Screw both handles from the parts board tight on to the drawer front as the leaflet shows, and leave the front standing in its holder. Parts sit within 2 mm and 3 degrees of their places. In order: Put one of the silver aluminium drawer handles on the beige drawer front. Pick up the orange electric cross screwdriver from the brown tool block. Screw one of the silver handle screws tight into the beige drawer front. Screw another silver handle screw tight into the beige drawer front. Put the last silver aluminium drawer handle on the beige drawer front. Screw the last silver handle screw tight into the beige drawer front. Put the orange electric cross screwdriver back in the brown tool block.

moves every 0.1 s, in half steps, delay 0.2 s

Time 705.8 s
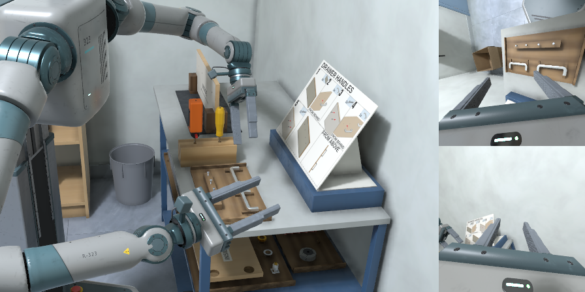C526 R530648498587490548546547425064e391650436 L524677618512584448472554580122e477618729

L498500501
hold
hold
hold
R496498501 L496498501
R496496501 L496496501
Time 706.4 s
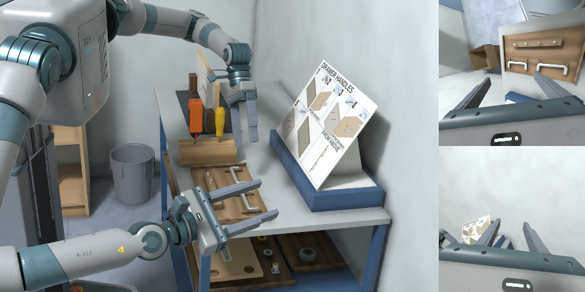C526 R530648498588490546544549425064e391651437 L524677618512585449472553580122e478619728

L496496501
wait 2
R496514476513514519500 L498520482518500492500
R493530452525530536500 L498542463537500484500
R488546437535540549500 L500556448549500477500
R482556432539542555500 L502554447555498474500
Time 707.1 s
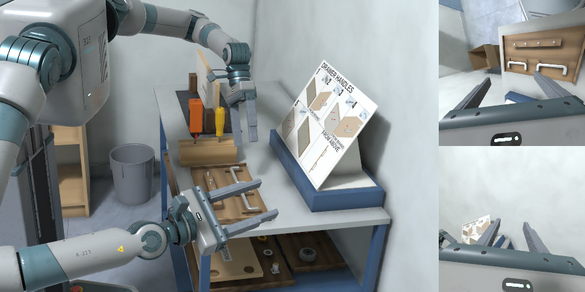C526 R530649496591494542539554425064e387653440 L524679616514587453473549583122e483622724

R476562439542540558500 L503550451556498471500
R472566446543536560500 L500548454556498471500
R467568456543532560500e502520518 L500546460550498473500
R463568464543530562500e513506502 L499546465544500475500
R458566474544526563500e525492487 L498544473534500481500
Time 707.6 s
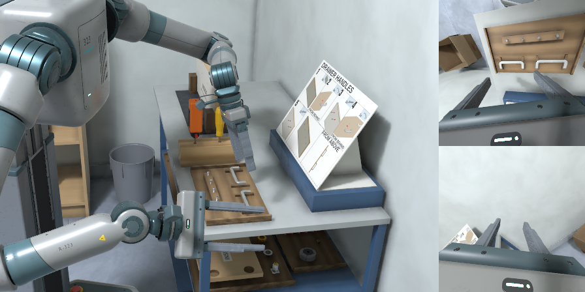C526 R525664482594528516485581444064e381662448 L524692605533594493479515597122e503635694

R453562480544524563500 L496540482523500486500
R449554487543522566500 L498530492512500492500
R447542492543520566500 L497520499
R442526498541518568500e556446446
R439510501541516568500 L498504501500500500500
